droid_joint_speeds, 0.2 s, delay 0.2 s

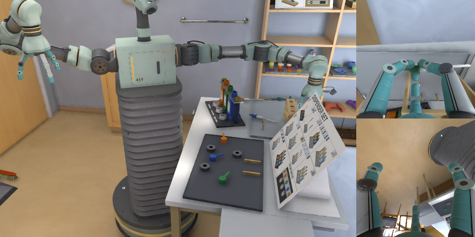R joints 168 73 -126 113 -130 165 57, 278 -417 1176, 0 0 -100, 0 100 0, 142, tips 0 -82 147, 71 41 147, -71 41 147. L joints 100 88 -107 56 -118 102 -60, 303 756 878, 0 0 -100, 100 7 0, 15, tips 0 17 146, 10 -5 145, -16 -10 148. Torso joints 316. Base. Camera 1427 -114 1537, -87 17 -47, 20 98 -2

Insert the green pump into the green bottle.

[0.00, 0.00, 0.00, 0.00, 0.00, 0.00, 0.00, 0.00, 0.000, 0.000, 0.000, 0.000, 0.000, 0.000, 0.000, 0.000, 0.000, 0.06, 0.00, 0.07, -0.01, -0.16, 0.16, -0.09, 1.00, 0.000, 0.000, 0.000, 0.000, 0.000, 0.000, 0.002, 0.007, -0.004, 0.000, 0.000, 0.000, 0.00]
